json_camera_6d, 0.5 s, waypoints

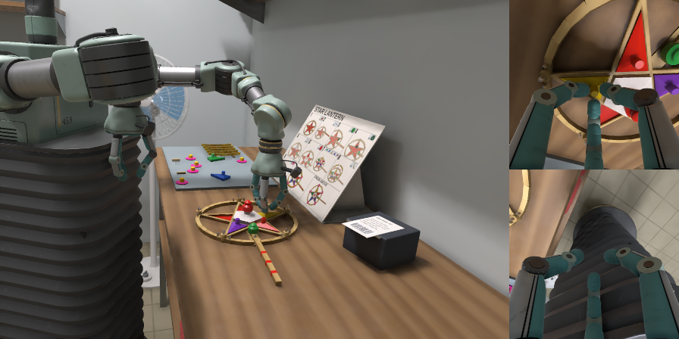R -286 5 882, -6 96 28, -96 2 -29, 31, tips 0 -24 147, 20 12 146, -21 12 146. L 31 96 1032, -6 96 28, -25 26 -93, 16, tips 0 16 146, 14 -8 145, -13 -8 145. Base. Camera 418, 6 -96 -28
{"right": {"position": [-0.286, 0.005, 0.882], "rotation": [0.280, 0.284, -0.917, -0.958, 0.021, -0.286], "gripper": 0.031, "thumb": [0.000, -0.024, 0.147], "index": [0.020, 0.012, 0.146], "middle": [-0.021, 0.012, 0.146]}, "left": {"position": [0.031, 0.096, 1.032], "rotation": [0.967, 0.124, -0.224, -0.249, 0.255, -0.934], "gripper": 0.016, "thumb": [0.000, 0.016, 0.146], "index": [0.014, -0.008, 0.145], "middle": [-0.013, -0.008, 0.145]}, "base": [0.000, 0.000, 0.000]}

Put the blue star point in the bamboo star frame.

{"right": {"position": [-0.287, 0.005, 0.882], "rotation": [0.280, 0.285, -0.917, -0.958, 0.022, -0.286], "gripper": 0.031, "thumb": [0.000, -0.024, 0.147], "index": [0.020, 0.012, 0.146], "middle": [-0.020, 0.012, 0.146]}, "left": {"position": [0.000, 0.028, 1.087], "rotation": [0.981, 0.106, -0.160, -0.183, 0.263, -0.947], "gripper": 0.024, "thumb": [0.000, 0.020, 0.147], "index": [0.018, -0.010, 0.146], "middle": [-0.017, -0.010, 0.146]}, "base": [0.000, 0.000, 0.000]}
